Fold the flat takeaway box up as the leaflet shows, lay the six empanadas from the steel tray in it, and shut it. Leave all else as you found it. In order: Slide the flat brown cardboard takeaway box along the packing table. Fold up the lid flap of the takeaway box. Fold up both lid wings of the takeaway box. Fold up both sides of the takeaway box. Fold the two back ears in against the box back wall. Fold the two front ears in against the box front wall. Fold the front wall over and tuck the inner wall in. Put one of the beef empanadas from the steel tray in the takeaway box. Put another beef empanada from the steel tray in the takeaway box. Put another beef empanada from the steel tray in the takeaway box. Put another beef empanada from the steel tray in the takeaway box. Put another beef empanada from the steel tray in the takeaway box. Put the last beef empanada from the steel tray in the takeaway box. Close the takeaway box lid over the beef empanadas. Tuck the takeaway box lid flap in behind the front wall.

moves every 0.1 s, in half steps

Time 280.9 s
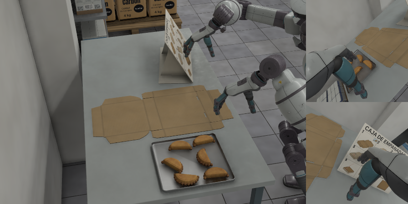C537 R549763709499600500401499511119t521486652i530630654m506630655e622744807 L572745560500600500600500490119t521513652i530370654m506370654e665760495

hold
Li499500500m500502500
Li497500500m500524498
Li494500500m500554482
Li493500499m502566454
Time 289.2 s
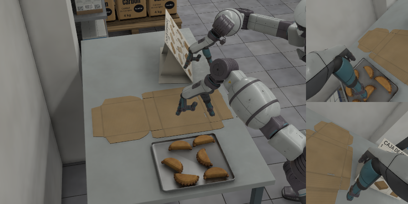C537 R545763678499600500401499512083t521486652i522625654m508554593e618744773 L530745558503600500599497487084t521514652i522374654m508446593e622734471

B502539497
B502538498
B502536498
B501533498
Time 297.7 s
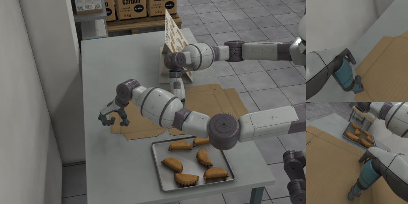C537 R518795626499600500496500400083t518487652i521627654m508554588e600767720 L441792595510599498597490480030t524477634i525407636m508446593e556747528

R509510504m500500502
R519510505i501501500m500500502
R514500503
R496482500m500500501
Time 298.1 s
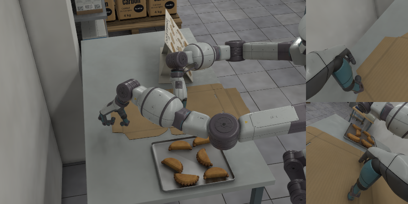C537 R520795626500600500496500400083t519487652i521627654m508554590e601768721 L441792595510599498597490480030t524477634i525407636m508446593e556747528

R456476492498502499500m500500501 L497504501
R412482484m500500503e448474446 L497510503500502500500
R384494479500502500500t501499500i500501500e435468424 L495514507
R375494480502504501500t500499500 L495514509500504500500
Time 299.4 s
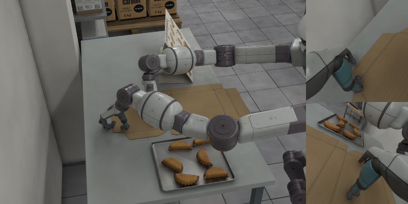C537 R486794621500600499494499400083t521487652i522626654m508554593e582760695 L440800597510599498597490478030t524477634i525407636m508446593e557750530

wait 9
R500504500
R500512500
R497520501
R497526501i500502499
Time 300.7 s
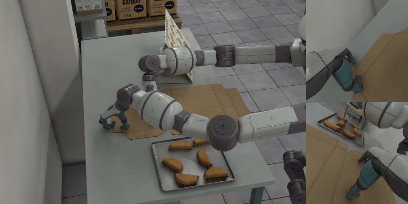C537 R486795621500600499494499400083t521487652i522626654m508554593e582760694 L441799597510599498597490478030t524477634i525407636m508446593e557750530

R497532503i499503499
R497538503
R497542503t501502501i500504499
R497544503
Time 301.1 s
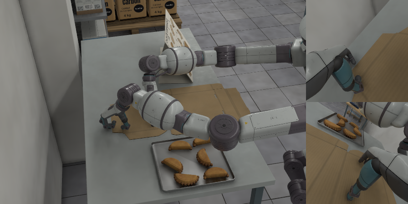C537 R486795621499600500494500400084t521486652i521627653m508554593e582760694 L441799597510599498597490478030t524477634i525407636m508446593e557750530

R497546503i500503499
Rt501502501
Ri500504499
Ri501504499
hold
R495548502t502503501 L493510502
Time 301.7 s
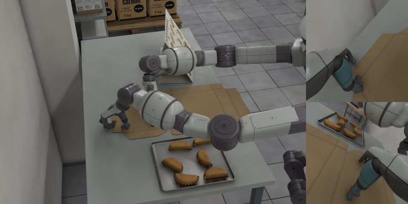C537 R486795621499600500494500400084t521487652i521628653m508554593e582761694 L441799597510599498597490478030t524477634i525407636m508446593e557750530

L491514501
L491516501
L489516500
L490516503
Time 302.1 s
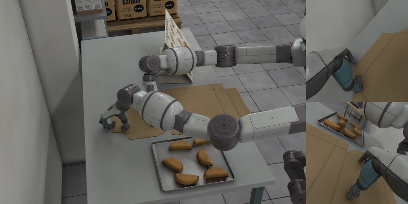C537 R486795621499600500494500400084t521487652i522628653m508554593e582760694 L441800597510600498597490478030t524477634i525408635m508446593e557751531

hold
L499512502i499498501
Rt502504501 L505512504
L513512505
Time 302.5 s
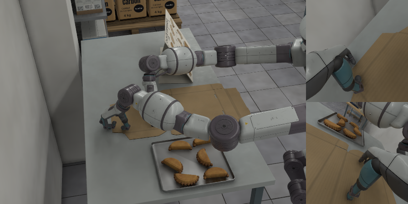C537 R486795621499600500494500400084t521487652i522628653m508554593e582760694 L441800597509600498597491478030t524477634i524407635m508446593e557751530

L519512505i500499501
R497550501 L518512505i500500501
L509516504i500504501
Rt502505501 L503518503500502496500i501508500
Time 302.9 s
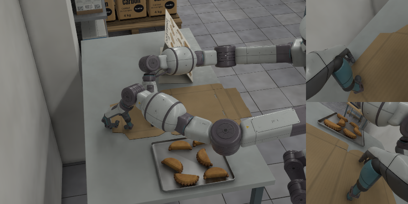C537 R486795621499600500494500400085t521486652i521628653m508554593e582761694 L445799597508600498597491479035t524477634i523399637m508446593e557753526

Ri501503499 Li502510499
Rt502506501 Li502512499
Li502514498
L497508501499500497500i502515498
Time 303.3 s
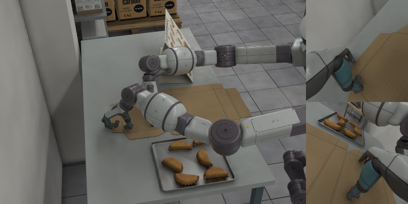C537 R486795621499600501494501400085t521487651i522630653m508554593e582760694 L444799597509600498597491479034t524477634i523399637m508446593e557753526

Rt502506501i501501499 L505506504499502497500i503516497
L512500507i503517496
L514494508500504496500i503518495
Ri498497501 L515486512i503520495
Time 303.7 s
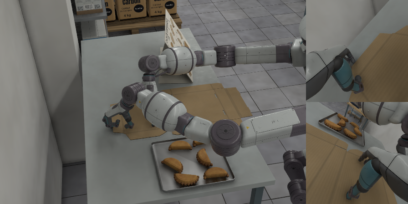C537 R486795621499600501494501400085t524487651i525631652m508554593e582760694 L446797597509600498597490479034t524477634i523399638m508446593e558752525

R496548500i497494502 L518482513i504521494
Rt499506501i497492502 L512488513i504523493
Rt498506501i497490503 L496500509i504524492
Rt497506501i496488503 L476516506i504524492
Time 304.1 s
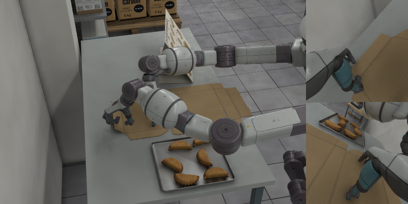C537 R486795621499600500495500400085t524486651i524630653m508554593e581760693 L445793597509600498597491479031t524477634i524407635m508446593e557750525

Ri496486503 L461526502i504521493
Rt497507501i496485503 L463534501
Rt497507501i497484503 L478538502i502508497
Rt497507501i498483504 L496536500i498489504
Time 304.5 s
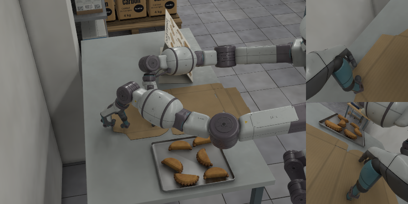C537 R486795620499600500495500400085t522486651i522628653m508554593e582760693 L441798597511599498597489477022t524477634i528424630m508446593e556750532

Rt497507501i498482504 L511526504i497485505
R492550503 L522516504i497485505
L528512504i498490503e506506462
L528504506i499494502
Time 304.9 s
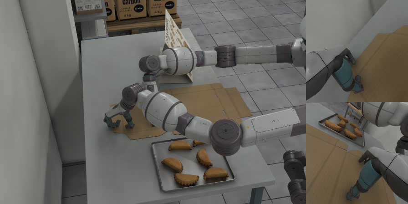C537 R486795620499600500495500400085t522486651i522627653m508554593e582761693 L447799598509600497597490477031t524477634i524406635m508446593e558753526

Rt497508501 L521490506i499496502
Rt496508501 L519484507
L519482505i500501500
L526490506i501503499
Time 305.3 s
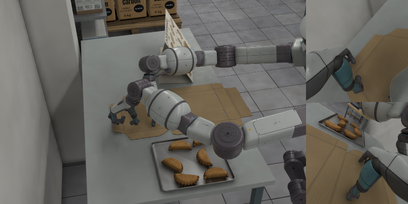C537 R486795620499600500495500400085t522485651i522627653m508554593e582760693 L453793599509600498597490477032t524477634i524404637m508446593e558752520

L529498507
L530508505
Rt496508501 L529516507i500501500
L521520506
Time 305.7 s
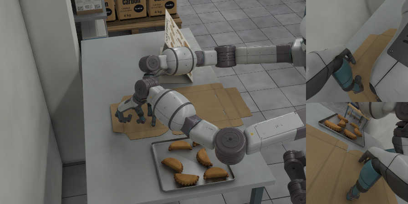C537 R486795620499600500495500400085t522485651i522627653m508554593e582760693 L461793600509600498597491477031t524477634i525407636m508446593e560754515

L507516503
R492550505t495508501
hold
hold
hold
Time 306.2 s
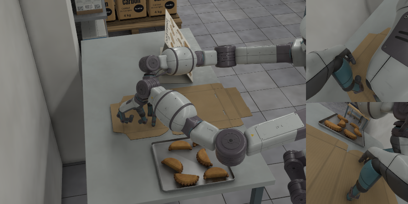C537 R486795620499600499494499400085t522485651i522627653m508554593e582761694 L462794600510599498597490477030t524477634i524407636m508446593e560755514

Ri498484503
L489514500
L487516501
L486518503
hold
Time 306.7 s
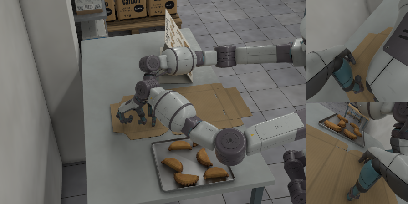C537 R486795620499600499494499400085t521485651i522627653m508554593e582761694 L461795601510599498597490477030t524477634i524407636m508446593e560755515

hold
Rt495508501
L492510499
hold
L485502499
L464474495e489470517
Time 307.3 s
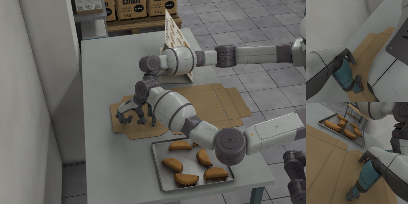C537 R486795620499600499494499400085t521485651i522627653m508554593e582761694 L460794600510599498597490477030t524477634i524407636m508446593e560755515

L437454491
L413464486499498497500
L409498487
L427530489
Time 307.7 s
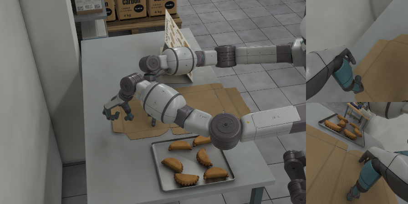C537 R486795620499600499494499400085t521485651i521627653m508554593e582761694 L445787597512599498597488478030t524477634i524407636m508446593e556746527

R492552505 L453550493
L472556496
L479550498
L485540501
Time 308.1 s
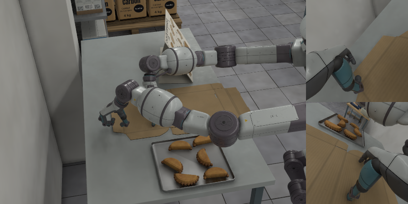C537 R486795620499600499494499400085t521485651i521627653m508554593e582761694 L440795597511599497597488478030t524477634i524407636m508446593e556748533

L489528502
hold
L491514501
Ri499484503
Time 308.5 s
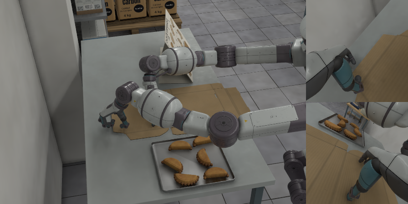C537 R486795620499600499494499400085t521485651i521627653m508554593e582761694 L440797597511599497597489478030t524477634i524407636m508446593e556749534

L492512499500500500500
hold
hold
L492510503
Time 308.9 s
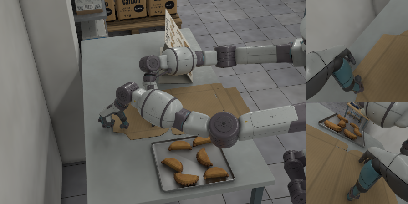C537 R486795620499600499494499400085t521485651i521627653m508554593e582761694 L440797596510599497597489478030t524477634i524407636m508446593e556750533

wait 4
Rt496508501
hold
Ri500484504
hold
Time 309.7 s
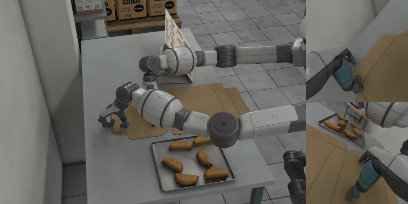C537 R486795620499600500494499400085t521485651i521627653m508554593e582761694 L440797597510599497597489478030t524477634i524407636m508446593e556750533

Rt497508501 L494512500
L496516500
Ri499484503 L498522499500498500500
L498524499
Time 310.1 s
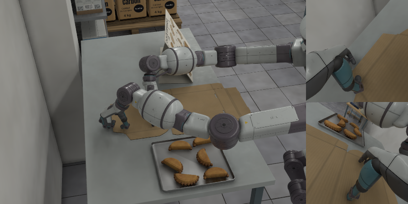C537 R486795620499600500494500400085t521485651i522627654m508554593e582761694 L441798596510599497597490479030t524477634i524407636m508446593e557751532

L498524499501498498500
R492552505 L497520501
L497518501
L502516501
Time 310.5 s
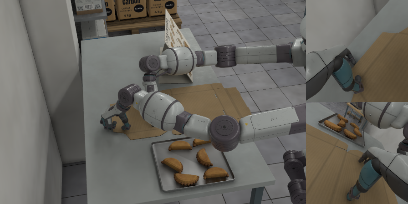C537 R486795620499600500494500400085t521485651i522627653m508554593e582761694 L442800597510599498597490479030t524477634i524407636m508446593e557752531

L508514501
L516514504
L519514505
hold
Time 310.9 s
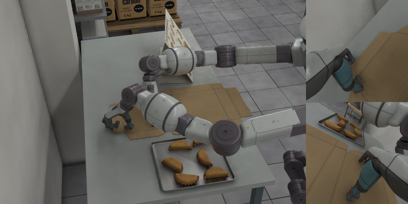C537 R486795620499600499494499400085t522485651i522627653m508554593e582761694 L445799597509600498598491480034t524477634i523399636m508446593e558754526

L504516506
Li501510499
Li502512499
Li502513498
L495510502500500500500i502515498
L500506504501502498500i502516498
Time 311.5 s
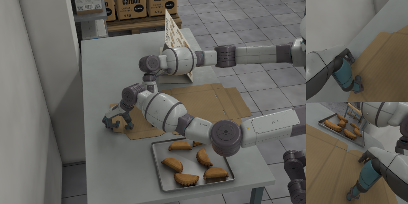C537 R486795620499600499494499400085t522485651i522627653m508554593e582761694 L445799597509600498598491481034t524477634i523401636m508446593e558754526

L511504506i502516497
L514500508i503516497
Ri498484503 L514496509i503518496
L517492511i503520496
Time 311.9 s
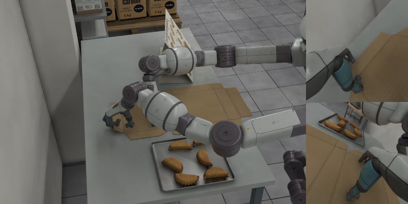C537 R486795620500600499494499400085t522485651i522627654m508554593e582761694 L446796597509600499598491481034t524477634i523400637m508446593e558753524

L518494509i503521496
L502504505i503522496
Ri498484503 L480520501
L463532497i502515497
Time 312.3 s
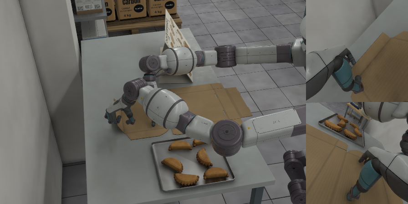C537 R486795620499600500494500400085t521485651i521627653m508554593e582761694 L447792597509600499598491480026t524477634i526415633m508446593e558752525

L455536496i501507499
L465534497i500501500
L483536500i499497501
L504532501i499494502
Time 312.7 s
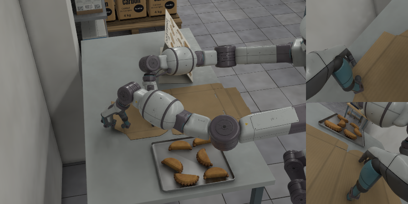C537 R486795620499600500494500400085t521485651i521627653m508554593e582761694 L442798597510599499597490479024t524477634i526420633m508446593e557752531

L519524505i499493502
L526512506i499492502e505508464
L528504506i499492501
L523494507i499495500
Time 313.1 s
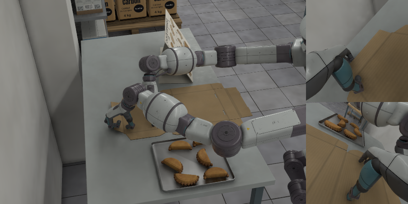C537 R486795620499600500494500400085t521485651i522627653m508554593e582761694 L447799597509600498597490480031t524477634i524407636m508445593e558754524

L522486509
L524486509
L529490509i501505498
L532498510i501507498
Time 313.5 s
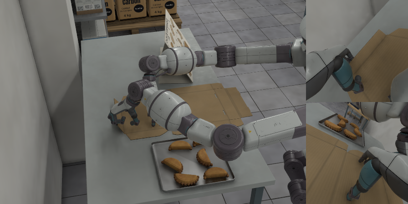C537 R486795620499600499495499400085t522485651i522627653m508554593e582761694 L453793598509600498598491480034t524477634i523399637m508446592e559754519

L534504511i502510497
L534514511i502511497
L530520511i502511497
L518516509i502511497
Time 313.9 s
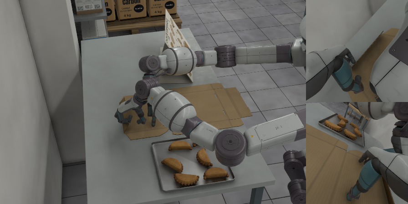C537 R486795620499600500495499400085t522485651i522627653m508554593e582761694 L461793600509600499598491480032t524477634i524404635m508446593e561756514

Li502510498
Li501506500
L495514502
Li500501501
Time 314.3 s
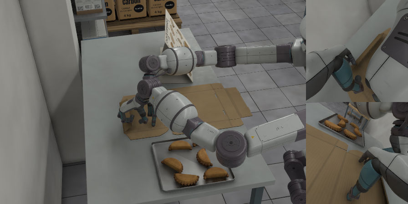C537 R486795620499600500494499400085t522485651i522627653m508554593e582761694 L463794600509600499597491480028t524477634i525412634m508446593e561757514

hold
Li500499501
Li499499501
Li499498501
L491514501i499497501
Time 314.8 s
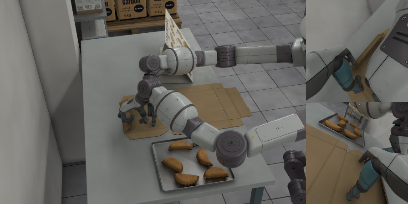C537 R486795620499600500494500400085t521485651i521627653m508554593e582761694 L463793600509600499597490479029t524477634i525411635m508446593e561757514

hold
Li499497501
Li499497501
hold
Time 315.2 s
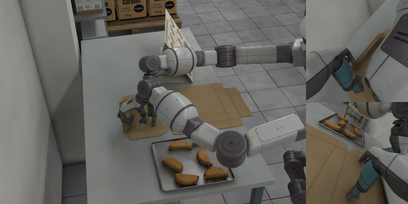C537 R486795620499600500494499400085t521485651i521627653m508554593e582761694 L463793600509600499597491479030t524477634i524407636m508446593e561757514

Li499498501
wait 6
Li500500501
hold
hold
hold
R492546505 L473500498
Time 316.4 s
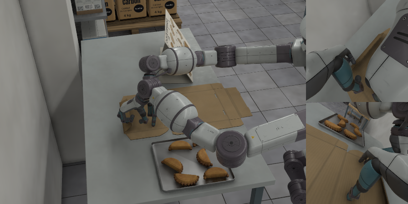C537 R486795620499600500494500400085t521485651i521627653m508554593e582761694 L462793600509600499597491479031t524477634i524406636m508446593e561757514

R492538505t498513504i499484504 L455484494e486470525
R492522505501504498500t500514503i500488502 L454464487i500501500
R491506507501508498500t500517502i500486501 L467454481498502499500t499501502i499500502
R491494507501522498500t499517501i500486500 L486462480501510503500t499501503
